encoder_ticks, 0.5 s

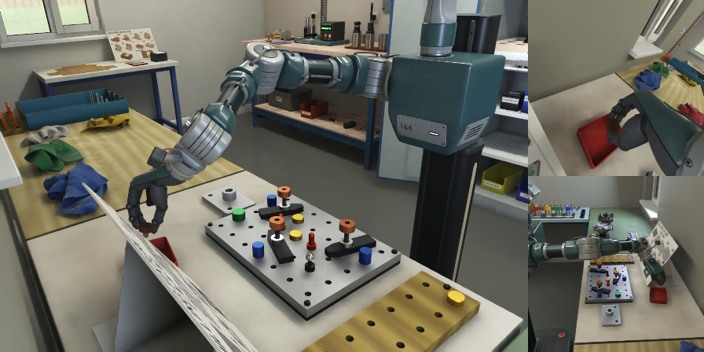R joints 102 16 -117 60 66 -79 119, 752 -158 80, 26 0 -97, 40 -91 10, 20, tips 14 28 124, 25 61 126, 6 64 125, -11 43 56, -22 42 51. Torso joints 594. Base. Camera 965 540 484, -54 -74 -41, -80 60 -4
3207,2235,713,2730,2802,1147,3399,20,14,28,124,25,61,126,6,64,125,-11,43,56,-22,42,51,594,0,0,2048

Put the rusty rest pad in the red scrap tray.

3191,2235,706,2730,2789,1163,3420,5,17,42,121,22,52,123,7,57,123,-10,42,56,-21,42,51,595,0,0,2048
